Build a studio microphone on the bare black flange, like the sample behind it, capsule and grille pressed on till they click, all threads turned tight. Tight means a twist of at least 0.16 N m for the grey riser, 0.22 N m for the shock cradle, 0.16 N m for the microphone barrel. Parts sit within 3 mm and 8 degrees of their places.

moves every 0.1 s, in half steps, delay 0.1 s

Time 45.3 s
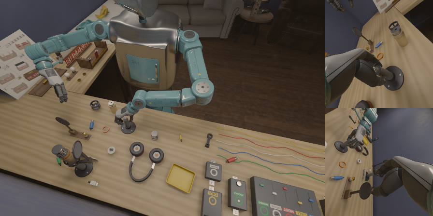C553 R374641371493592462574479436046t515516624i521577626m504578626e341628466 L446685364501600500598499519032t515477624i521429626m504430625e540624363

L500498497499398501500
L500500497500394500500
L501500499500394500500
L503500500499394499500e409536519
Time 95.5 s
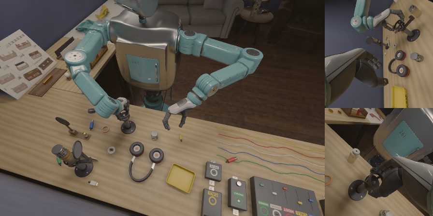C553 R445666364500600500521499598054t515511624i521580626m504580626e401609393 L510646334492592461597517520042t515482625i521425626m504424625e596608397

Rt500506500i500497500m500499500
Rt501513499i499494499m500497499
R500500500500508500500t501516498i499492499m500495499
R500500500500528500500
R501500501500552500500t501515498i500490499m500493499
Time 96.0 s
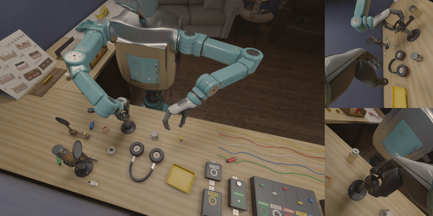C553 R445666364500600500526500597051t515513624i521579625m504580625e400609393 L510646334492592461597517520042t515482625i521425626m504424625e596608397

R501500501500580500500e426498522
R501500501500598500500
R501500501500604500500e403492541
R503500500500606500500
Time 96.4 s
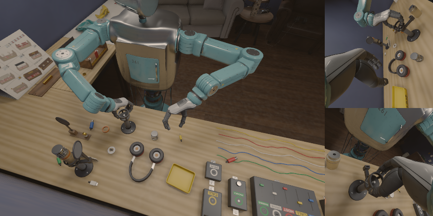C553 R445666365500600500576500565051t515513624i522579625m504579626e387609397 L510646334492592461597517520042t515482625i521425626m504424625e596607397

R503500500499606499500e417474547
R503500500499604499500
R503500500501594499500e459442535
R501500499501584499500e488418522
